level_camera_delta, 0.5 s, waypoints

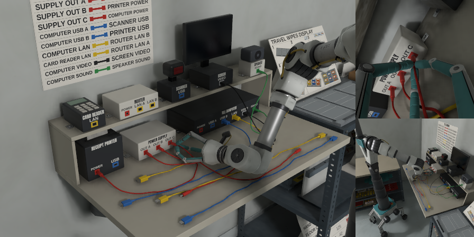R -1 739 1349, -69 22 69, 16 97 -16, 2, tips 0 -9 199, 6 3 200, -6 3 200. Base. Camera 1621, 0 42 91, 100 1 0

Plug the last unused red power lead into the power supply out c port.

R497505502502510501498t500504499i492497497m508496497 B500500500
